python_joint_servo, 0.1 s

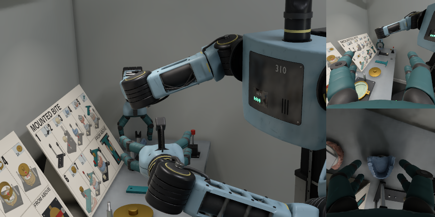R joints 70 19 102 92 -70 -86 87, 206 -641 53, 0 0 -100, -93 36 0, 80, tips 19 -49 131, 19 48 131, -19 48 131, -19 -48 131. L joints 38 23 -22 86 -60 92 -156, 450 41 299, -34 -94 -7, -94 34 0, 112, tips 19 66 131, 19 -66 131, -19 -66 131, -19 66 131. Torso joints 750. Base. Camera 855 897 679, -42 -85 -30, -89 45 -3
right.servo_j([1.218, 0.338, 1.783, 1.604, -1.230, -1.495, 1.520])
right.gripper.move(0.080)
right.move_thumb(0.019, -0.049, 0.131)
right.move_index(0.019, 0.048, 0.131)
right.move_middle(-0.019, 0.048, 0.131)
right.move_ring(-0.019, -0.048, 0.131)
left.servo_j([0.662, 0.399, -0.379, 1.505, -1.039, 1.599, -2.721])
left.gripper.move(0.112)
left.move_thumb(0.019, 0.066, 0.131)
left.move_index(0.019, -0.066, 0.131)
left.move_middle(-0.019, -0.066, 0.131)
left.move_ring(-0.019, 0.066, 0.131)
torso.move(0.750)
base.move(0.000, 0.000, 0.000)

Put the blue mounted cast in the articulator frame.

right.servo_j([1.184, 0.342, 1.829, 1.571, -1.202, -1.456, 1.526])
right.gripper.move(0.081)
right.move_middle(-0.019, 0.049, 0.131)
right.move_ring(-0.019, -0.049, 0.131)
